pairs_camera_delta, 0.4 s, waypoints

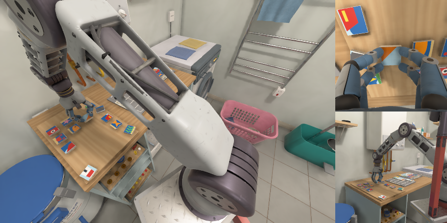R -437 20 641, 0 66 75, -64 58 -51, 28, tips 18 -22 146, 18 23 147, -18 23 146, -18 -24 146. Base. Camera 1345, 0 -66 -75

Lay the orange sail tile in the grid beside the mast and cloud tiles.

position x=+56 y=-45 z=+11 rotation rx=+0.4 ry=+22.8 rz=+25.8 grip=-15 thumb thumb_x=+0 thumb_y=+11 thumb_z=-4 index index_x=+0 index_y=-18 index_z=-7 middle middle_x=+0 middle_y=-14 middle_z=-5 ring ring_x=+0 ring_y=+17 ring_z=-6 | base forward=+0 left=+0 turn_left=+0.0
